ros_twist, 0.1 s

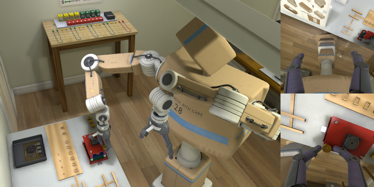R 249 -372 915, 0 0 -100, -14 -99 0, 31, tips 0 -24 146, 0 23 146. L 284 -21 1233, 0 0 -100, 0 -100 0, 126, tips 0 75 146, 0 -74 147. Base. Camera 915 409 2095, -60 -50 -62, -67 74 5

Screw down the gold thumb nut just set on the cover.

right_twist: {linear: {x: 0.000, y: 0.000, z: 0.000}, angular: {x: 0.04, y: 0.01, z: 1.84}}
right_gripper: {position: 0.031}
right_thumb: {thumb_x: 0.000, thumb_y: 0.000, thumb_z: 0.000}
right_index: {index_x: 0.000, index_y: 0.000, index_z: 0.000}
left_twist: {linear: {x: 0.000, y: 0.000, z: 0.000}, angular: {x: 0.00, y: 0.00, z: 0.00}}
left_gripper: {position: 0.126}
left_thumb: {thumb_x: 0.000, thumb_y: 0.000, thumb_z: 0.000}
left_index: {index_x: 0.000, index_y: 0.000, index_z: 0.000}
cmd_vel: {linear: {x: 0.000, y: 0.000}, angular: {z: 0.00}}
